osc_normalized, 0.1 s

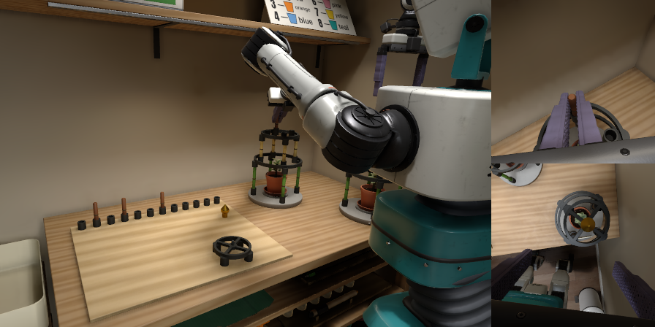R 439 -160 431, 0 0 -100, 0 -100 0, 128. L 740 105 304, 77 -9 -64, -11 -99 0, 11. Base. Camera -413 571 483, 92 -28 -28, -28 -96 5

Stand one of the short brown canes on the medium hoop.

[0.000, 0.000, 0.000, 0.000, 0.000, 0.000, -1.00, 0.000, 0.000, 0.000, 0.000, 0.000, 0.000, 0.62, 0.000, 0.000, 0.000]
